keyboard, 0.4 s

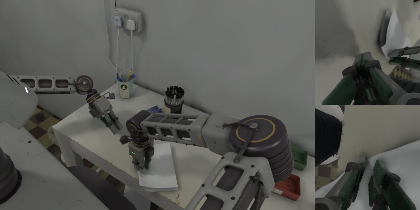R -34 751 537, 1 100 0, 60 -1 80, 16. L -152 699 691, 61 68 -40, 57 -73 -37, 0. Camera 770, 2 63 78, 100 -4 0

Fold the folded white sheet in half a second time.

R> a8 w13 i1 e15
